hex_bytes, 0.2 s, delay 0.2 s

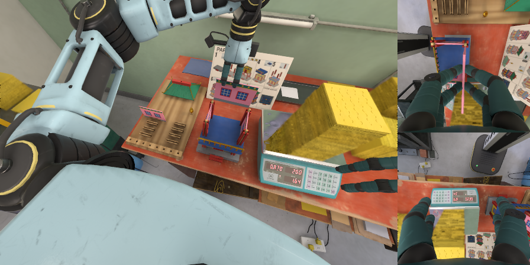R 360 274 39, 0 100 0, -98 0 22, 112, tips 19 -66 131, 19 66 131, -19 66 131, -19 -66 131. L 104 300 368, -1 100 -4, 28 4 96, 0, tips 18 7 130, 19 -7 131, -19 -7 130, -19 6 130. Base. Head 25 60. Camera 1470, 0 87 50, 100 0 0

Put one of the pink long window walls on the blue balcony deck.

8008008008008008000008008008008008008008008008008008008007FF803841800800800FFF800800800800800800800800800800800800800800800800800
